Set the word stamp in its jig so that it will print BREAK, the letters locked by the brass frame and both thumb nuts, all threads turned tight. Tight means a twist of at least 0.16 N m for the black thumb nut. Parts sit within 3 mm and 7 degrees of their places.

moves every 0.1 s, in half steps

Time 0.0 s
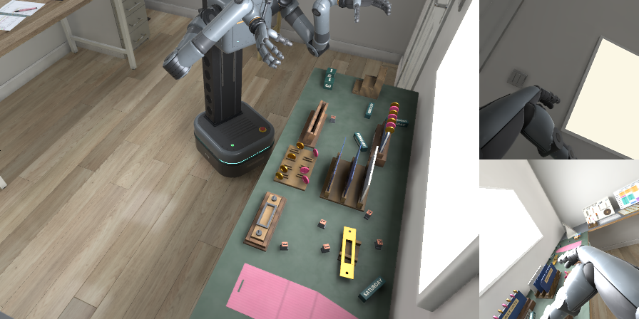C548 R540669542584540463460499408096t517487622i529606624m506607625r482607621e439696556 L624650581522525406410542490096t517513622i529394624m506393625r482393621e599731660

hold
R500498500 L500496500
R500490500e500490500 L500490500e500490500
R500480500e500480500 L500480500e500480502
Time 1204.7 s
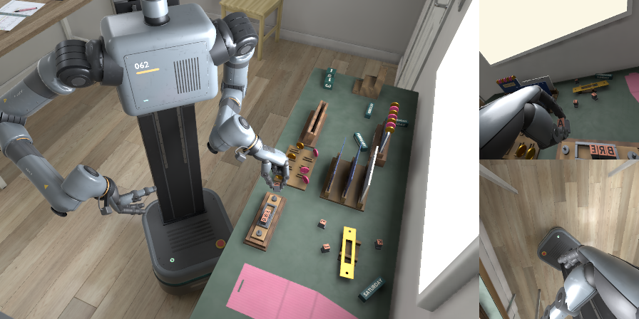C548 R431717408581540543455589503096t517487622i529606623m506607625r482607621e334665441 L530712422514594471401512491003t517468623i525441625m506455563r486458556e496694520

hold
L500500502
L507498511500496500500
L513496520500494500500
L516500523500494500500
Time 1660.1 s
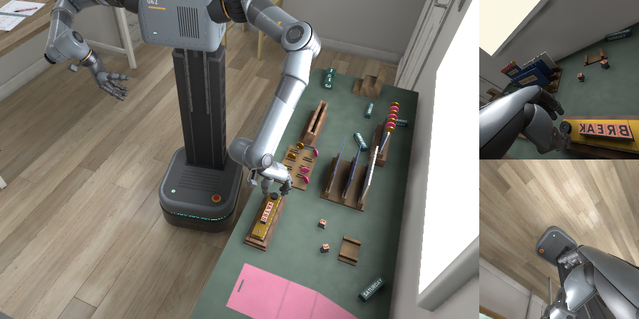C548 R394695516591540492464589527096t517487622i529606623m506607625r482607621e334652598 L533730428501600499405501468036t516479624i526427625m506427624r487459566e543625478

L502500500500394500500
L502500500500394500500
L504500499500394502500
L504500501500394502500
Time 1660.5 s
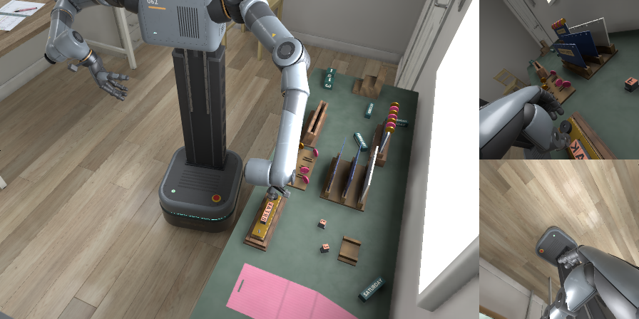C548 R394695516591540492464589527096t517487622i529606623m506607625r482607621e334652598 L534729428502600500459501409036t516479624i526427625m506427624r487459566e537636476

L504500501500396500500
L504500501500396500500
L503500503500394500500
L503500503500394500500
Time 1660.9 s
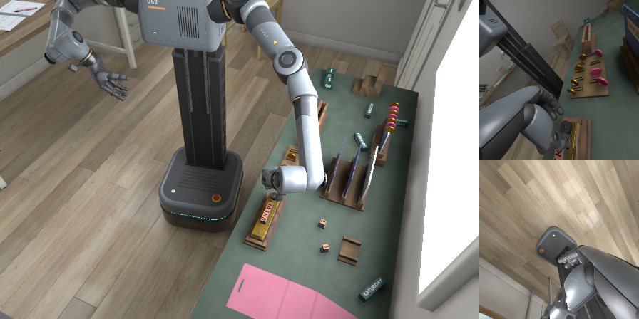C548 R394695516591540492464589527096t517487622i529606623m506607625r482607621e334652598 L534729428502600501538500408036t516479624i526427625m506427624r487459566e538644478

L502500502498394500500
L502500502498394500500
L501500504498394500500e580480562
L501500504498394500500
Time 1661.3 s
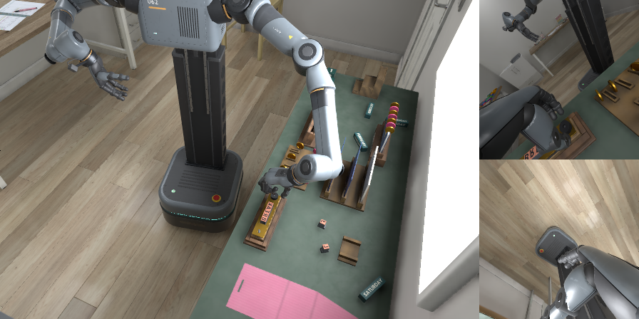C548 R395695516591540492464589527096t517487622i529606623m506607625r482607621e334652598 L534730429502600502594498465036t516479624i526427625m506427624r487459566e552644489

L499498504498394500500
L497498503498394500500
L497498503498394500500
L497498503498392500500
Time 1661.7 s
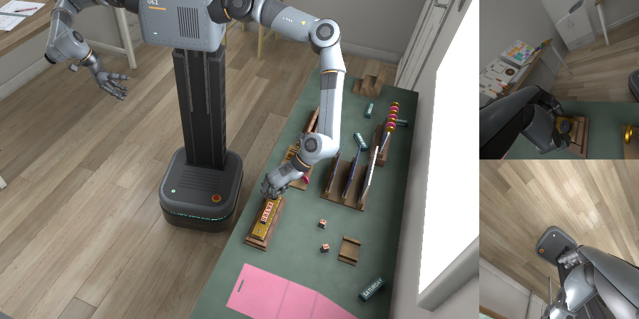C548 R395695516591540492464589527096t517487622i529606623m506607625r482607621e334652598 L533730429501600502590498544036t516479624i526427625m506427624r487459566e565636505

L497498503498392500500
L494500501498396498500
L494500501498420498500
L494496499498450500500
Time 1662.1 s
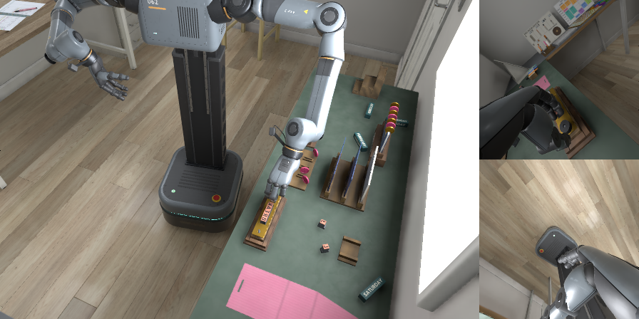C548 R394695516591540492464589527096t517487622i529606623m506607625r482607621e334652598 L533730430500600501541499591036t516479624i526427625m506427624r487459566e568625511

L496498499500466500500
L496500499500470500500
L498498500498468498500e484468475
L503500503500468498500
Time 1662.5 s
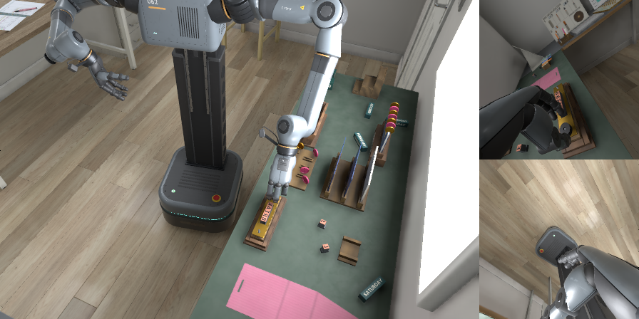C548 R394695516591540492464589527096t517487622i529606623m506607625r482607621e334652598 L532730429500600500517500599036t516479624i526427625m506427624r487459566e565617505

L503500503502460500500
L499500496500430500500e487496478
L497502497500404498500e488518476
L499504504502394498500
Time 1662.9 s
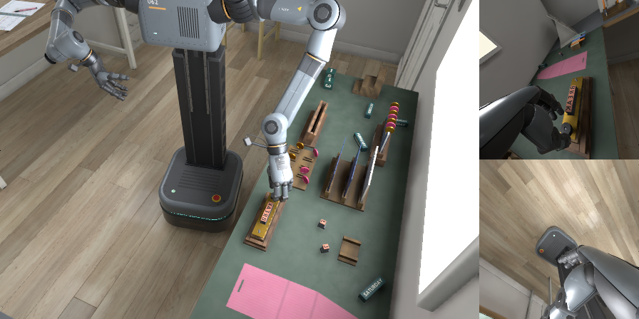C548 R395695516591540492464589527096t517487622i529606623m506607625r482607621e334652598 L532730429499600500459500591036t516479624i526427625m506427624r487459566e562616500

L499504504502394500500
L498504500502394500500
L498508498502400498500e451528439
L498514498502420498500e455522449
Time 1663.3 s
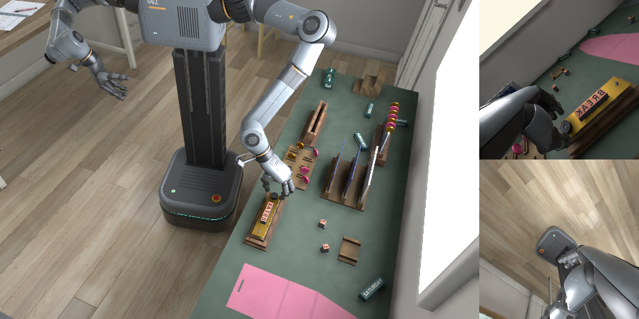C548 R394695516591540492464589527096t517487622i529606623m506607625r482607621e334652598 L533731429500600500407500538036t516479624i526427625m506427624r487459566e555622489

L498516498500446498500
L498518498500472500500
L500514498500492500500
hold
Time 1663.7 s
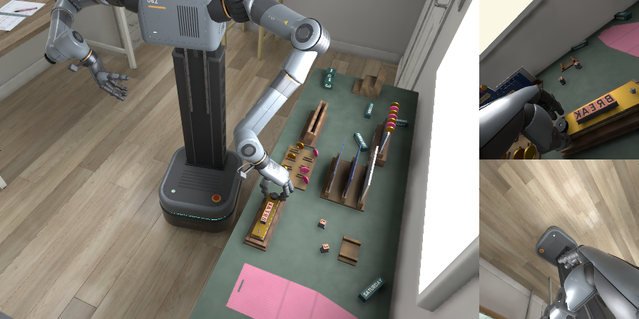C548 R394695516591540492464589527096t517487622i529606623m506607625r482607621e334652598 L533734428501600500402501520036t516479624i526427625m506427624r487459566e550625484

hold
L498500500500502500500t501498500i500502500m500501500
Lt501494500i499506500m500505500
L498500500500504500500
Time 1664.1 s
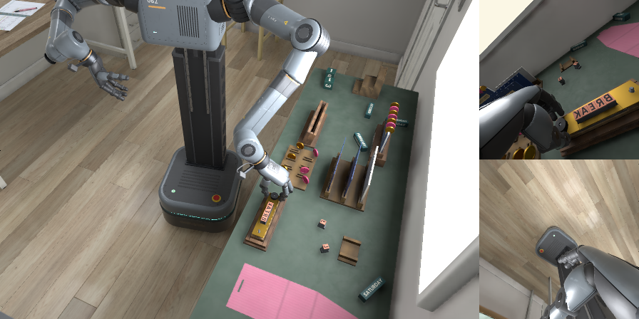C548 R394695516591540492464589527096t517487622i529606623m506607625r482607621e334652598 L533734428501600500402501521029t517476624i526431625m506430625r487459566e550625484

L500500500500506500500t500494500i499506500m500505500
L500500500500506500500t500495500i499506500m500505500
L500500500500510500500t500495500i499506500m500505500
L500500502500520500500t500495500i500501500m500505500
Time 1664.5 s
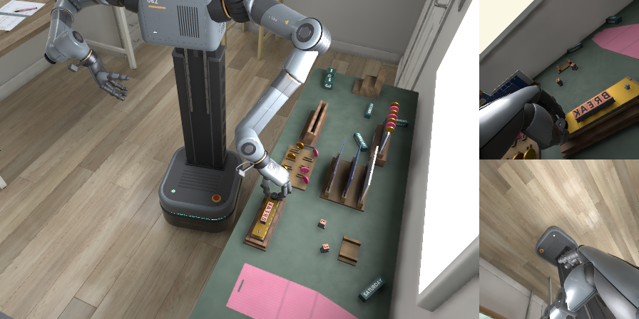C548 R394695516591540492464589527096t517487622i529606623m506607625r482607621e334652598 L533734428501600500404501528019t517471624i525436625m506435625r487459566e550625485

L498500502500534500500t500493498i500504499m500502499
L500502502500562500500t501481493i499511496m500507496r500500498
L500502502500590500500t502476491i499514495m500510495r500500497e536480541
L500500502500600502500t503474490i499515495m500512495
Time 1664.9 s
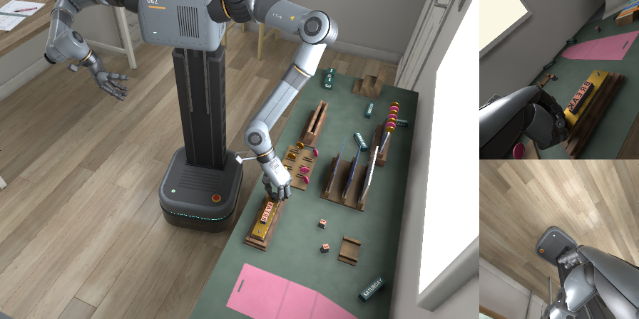C548 R394695516591540492464589527096t517487622i529606623m506607625r482607621e334652598 L532734429501600501432500573016t517469623i525437625m506436624r487459564e556622491

L500500502498602502500t503472489i499516495m500513495r500500497
L500500502498602502500t504469487i499517494m500514494r500500497
L500500502500598502500t504469486
L502500502500576500500r500500497
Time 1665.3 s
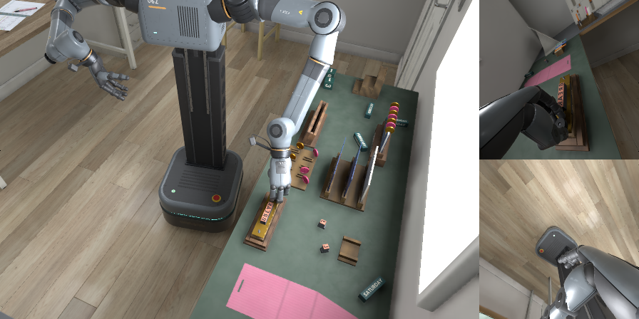C548 R395695516591540492464589527096t517487622i529606623m506607625r482607621e334652598 L532734429501600500499500600015t517468623i525437625m506436624r487459561e564620502

L502500502500550500500
L500500500500538502500
L498500500500536502500i499518493r500499498
L500502502502536502500t503476491i499514495m500511496r500499498
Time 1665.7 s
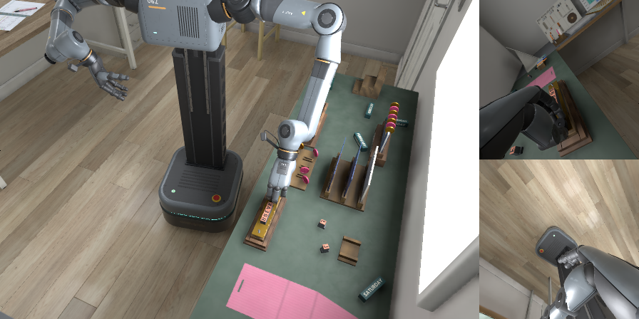C548 R395695516591540492464589527096t517487622i529606623m506607625r482607621e334652598 L532734430501600500529499596015t517468623i525437625m506436624r487459558e566623506

L502502502502540502500t503477492m500510496r500499498
L500502502500548500500t503474490i499516494m500511495r500499499
L498502502500556500500t501471488i498519493m500512494r500499499
L496502501502560500500t500471487i498521492m500513493
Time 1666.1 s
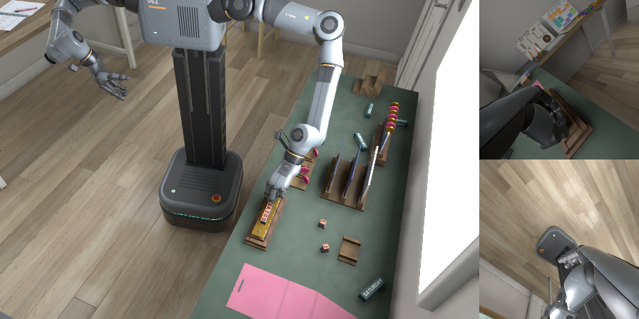C548 R395695516591540492464589527096t517487622i529606623m506607625r482607621e334652598 L533734429501600500562500578015t520467623i525435625m506437624r486457556e569633513

L496504501502574500500
L498504500504594499500
L498504500504602499500
L500504498503604497500
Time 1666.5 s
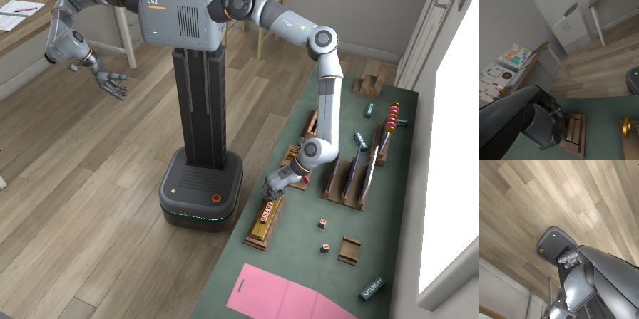C548 R394695516591540492464589527096t517487622i529606623m506607625r482607621e334652598 L533735429501600500598499520015t517468623i525437624m506436624r486457556e565642506

L500502498503604497500i499518494
L499502496502604498500
L499502496502602498500
L499502496502602498500
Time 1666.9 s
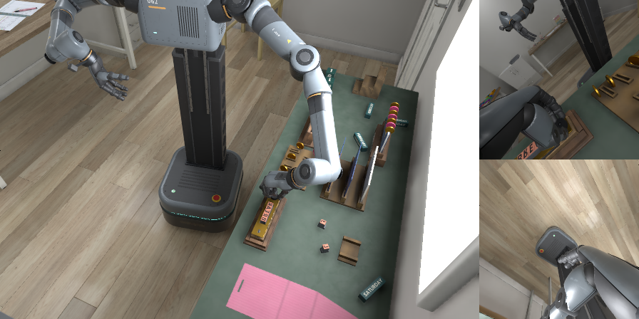C548 R394695516591540492464589527096t517487622i529606623m506607625r482607621e334652598 L534734429501600501584499446015t517469623i525437625m506436624r486457556e550649490

L499502496500586498500
L499502496500564498500
L500502498500538498500
hold
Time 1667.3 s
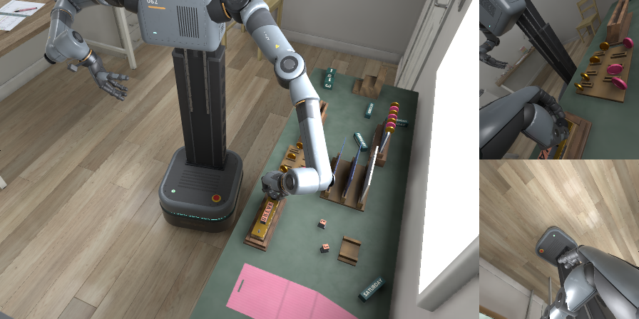C548 R394695516591540492464589527096t517487622i529606623m506607625r482607621e334652598 L534734428501600501556500417015t519469623i525437625m506437624r486457556e539650481

hold
L500502500500516498500
L500504500500532498500
L500504498500550498500
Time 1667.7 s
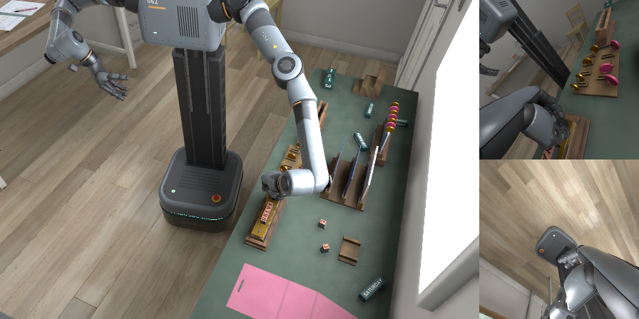C548 R394695516591540492464589527096t517487622i529606623m506607625r482607621e334652598 L534734428502600501542500409015t520469623i525436625m506437623r486457556e537650480

L502504498498560500500
L502504500500554500500t498470487i499519493m500512495
L502504500500542498500
L502504500500524498500
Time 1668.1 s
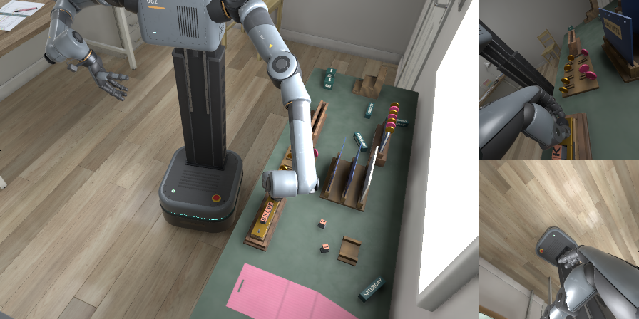C548 R394695516591540492464589527096t517487622i529606623m506607625r482607621e334652598 L534734428502600501509501400015t522468623i525436625m506438623r486457556e534648477

Lt495470487
L504504499
hold
L504504499498500500500t495477491i499515495m500508496
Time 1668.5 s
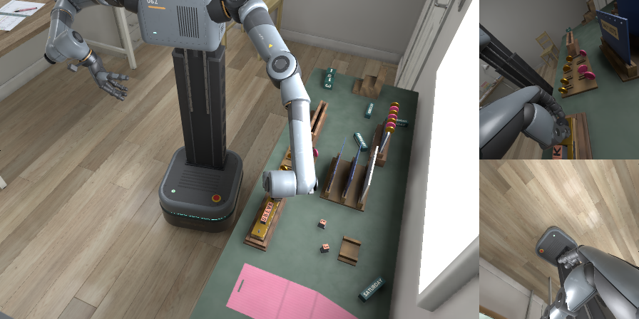C548 R394695516591540492464589527096t517487622i529606623m506607625r482607621e334652598 L534734428502600501508501400015t522468623i525436625m506438624r486457556e533648477

L504502499498490500500t498492498i500505499m500503499
L504500499500478498500t500501500i500499500m500499500
L504500499500476498500t500501500i500499500
L502500500500480500500t501501500i500498500m500498500
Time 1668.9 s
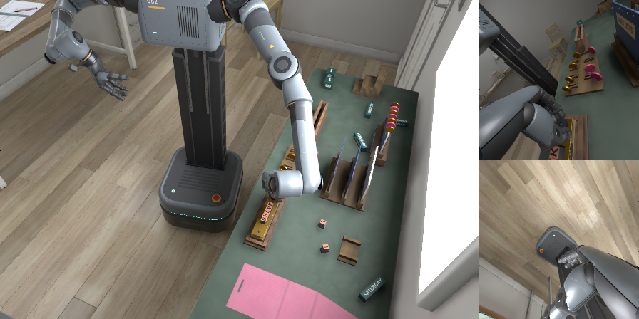C548 R394695516591540492464589527096t517487622i529606623m506607625r482607621e334652598 L534734428502600501523501403019t521471623i525434625m506436624r486457556e534648478

L502496500498488500500t501501500i500498500m500498500
L502492500498494498500t500505500i501494500m500494500r500501502
L500484498t497509500i501493500m500490500r500501505
L500480498t496507500r500503506
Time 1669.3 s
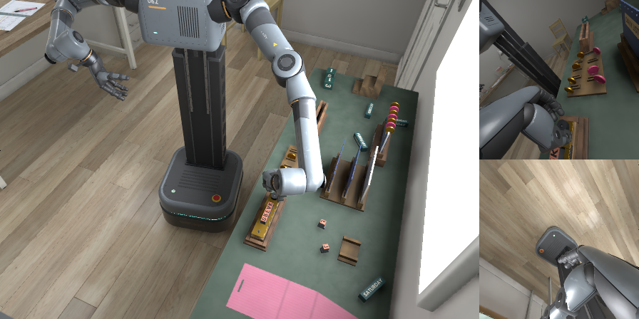C548 R395695516591540492464589527096t517487622i529606623m506607625r482607621e334652598 L534732428502600500527500404033t520478624i526428625m506428624r487458560e537647479

L500482498m500497501r500502506
L498486498t498501500i500500499r500501505
L500490498r500500504
hold
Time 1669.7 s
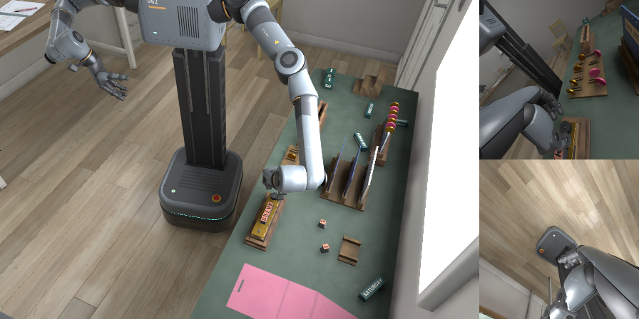C548 R395695516591540492464589527096t517487622i529606623m506607625r482607621e334652598 L534729428502600500527500404036t517480624i526427624m506427625r487460566e538645479

hold
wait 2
L500486500500494500500t499503500i500497501m500497500
L500468502500484500500t499507500i501493501m500493500
L503454503494460501500i501493500
